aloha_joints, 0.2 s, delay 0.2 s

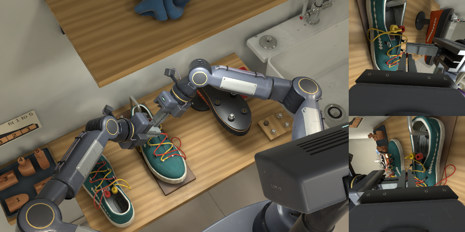R joints 36 85 84 87 -68 65 -133, 533 -1 945, 1 71 -70, 0 -70 -71, 4. L joints 33 63 60 94 -37 45 -148, 504 11 947, 0 -71 -71, 0 -71 71, 5. Torso joints 537. Base. Camera -103 317 2135, 45 -28 -85, -52 -86 1
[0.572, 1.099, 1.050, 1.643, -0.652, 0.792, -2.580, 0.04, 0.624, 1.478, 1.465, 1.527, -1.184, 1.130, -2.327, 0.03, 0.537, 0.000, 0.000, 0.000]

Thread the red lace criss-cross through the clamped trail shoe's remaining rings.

[0.572, 1.099, 1.050, 1.643, -0.653, 0.792, -2.581, 0.00, 0.623, 1.480, 1.466, 1.521, -1.180, 1.136, -2.338, 0.20, 0.537, 0.000, 0.000, 0.000]
